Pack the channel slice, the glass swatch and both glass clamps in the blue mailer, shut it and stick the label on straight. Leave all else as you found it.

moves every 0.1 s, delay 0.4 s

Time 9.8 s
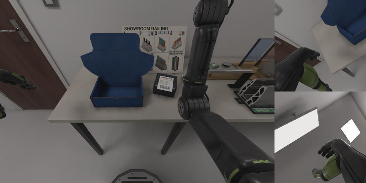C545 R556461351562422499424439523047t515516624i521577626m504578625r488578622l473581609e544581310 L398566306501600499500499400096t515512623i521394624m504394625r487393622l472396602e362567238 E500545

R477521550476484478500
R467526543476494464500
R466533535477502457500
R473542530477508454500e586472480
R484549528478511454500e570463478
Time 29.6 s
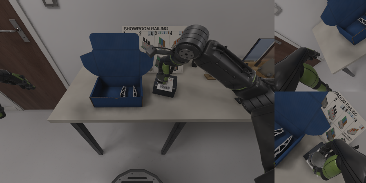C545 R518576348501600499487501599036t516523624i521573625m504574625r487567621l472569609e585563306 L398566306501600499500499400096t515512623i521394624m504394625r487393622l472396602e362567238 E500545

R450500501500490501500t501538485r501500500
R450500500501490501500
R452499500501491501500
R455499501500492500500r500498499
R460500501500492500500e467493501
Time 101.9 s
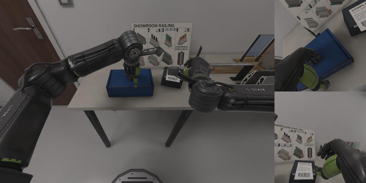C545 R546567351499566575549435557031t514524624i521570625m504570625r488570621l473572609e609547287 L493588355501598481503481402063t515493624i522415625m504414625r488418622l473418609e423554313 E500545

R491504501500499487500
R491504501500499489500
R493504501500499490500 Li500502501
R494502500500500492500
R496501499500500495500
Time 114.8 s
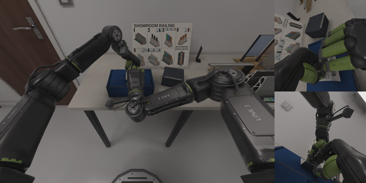C545 R488583361498550587498413550029t516520624i521564625m504565626r488565622l472566609e562557313 L488589371486599494409485461008t515465624i521442625m504442625r488441621l472439609e425558313 E500545

R500497495t499507500e498495501
Rt499507499e499496500
R500497496t499507499
R500497496 Li501494502
Rt500503500
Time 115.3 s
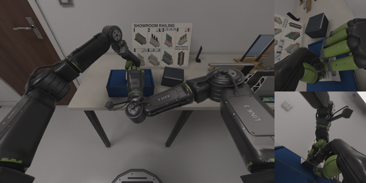C545 R488582360498550587498413550025t515524625i521564625m504565626r488565622l472566609e562556314 L488588371486599494409485461008t515465624i521443625m504442625r488441621l472439609e425558313 E500545

Rt500500501
hold
Rt501499500
hold
R500499498 Li500493501
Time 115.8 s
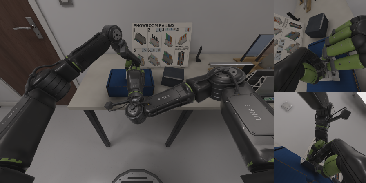C545 R488582359498550587498413550019t514530624i521564625m504565626r488565622l472566609e562555314 L487588371486599494409485461008t515465624i521442626m504442626r488441621l472439609e425558313 E500545

R501499496
R501499494
R501499492
R501497484
R504495478500499500500 L500503498
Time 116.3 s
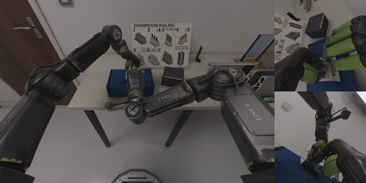C545 R488582358497550587498413550020t515530624i521564625m504565626r488565622l472566609e562556314 L488588371486599494409485461008t515465624i521442625m504442625r488441621l472439609e425558313 E500545

R515489480500496500500e522504495 L500503495
R527484486500493500500e542496490 L500502490i501494502
R534482491500491501500 L501503485
R536481494500491501500 L501503482
R536480496500492500500e555480472 L501503481
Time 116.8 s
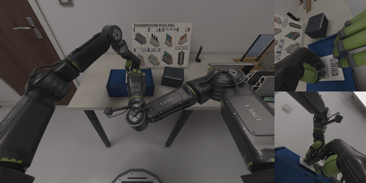C545 R491580350495550586497413550020t515529624i521564625m504565626r488565622l472566609e566557313 L488589371486599494409485461009t515465624i521441625m504442625r488441621l472439609e424558313 E500545

R535481496500492500500e554480466 L500503481499500500500i500497502
R534482495500492500500e552485460 L499503482
R533481496500492500500e548488455 L499501484i500498501
R530483496500493500500 L500491490
R528484496500494500500 L498479496i501499500
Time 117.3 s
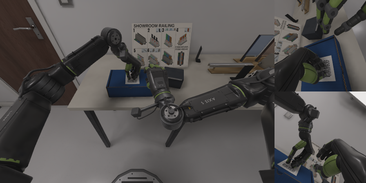C545 R509570347481550584489413549020t515529624i521564625m504565626r488565622l472566609e595548300 L488588363486599494409485461010t515465624i521439626m504442626r488441621l472439609e418560311 E500545

R524486497500494500500 L492471498i500502499
R519488497500495500500 L485471498i500504499
R510493498 L477475499i500503499
R502497499500499500500 L472479499i500502499
L471482499e483491493
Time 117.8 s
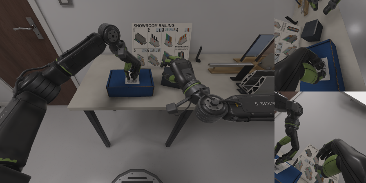C545 R525562345470550581483413547020t515529624i521564625m504565626r488565622l472566609e617545275 L486581358485599494409484462010t515465624i521438627m504442626r488441621l472439609e416557311 E500545

L473484499e484490493
L477485498e489494495
L481487498e492496496
L489492499500499500500e496498498
Re499497501 Le498498499
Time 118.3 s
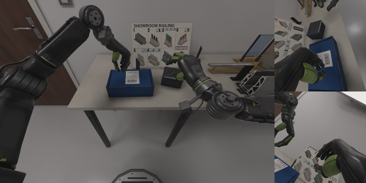C545 R528560345468550580482414547020t515529624i521564625m504565626r488565622l472566609e620546270 L473570358485599494409484461008t515465624i521442625m504442626r488441621l472439609e408552308 E500545

L500499499500500500500
hold
hold
hold
hold
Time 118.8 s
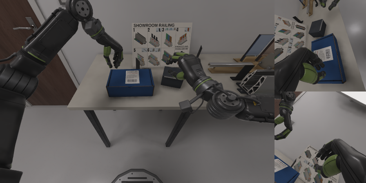C545 R528560345468550580482413547020t515529624i521564625m504565626r488565622l472566609e620545270 L468567358485599494409484461008t515465624i521442625m504442626r488441621l472439609e406550307 E500545

R498499498
hold
R499499499
hold
hold
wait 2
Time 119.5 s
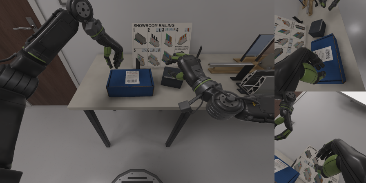C545 R528560345468550580482413547020t515529624i521564625m504565626r488565622l472566609e620545271 L468567358485599494409484461008t515465624i521442625m504442626r488441621l472439609e406550307 E500545

hold
hold
hold
hold
hold
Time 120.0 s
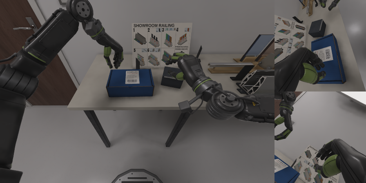C545 R528560345468550580482414547020t515529624i521564625m504565626r488565622l472566609e620545271 L468567358485599494409484461008t515465624i521442625m504442626r488441621l472439609e406550307 E500545

hold
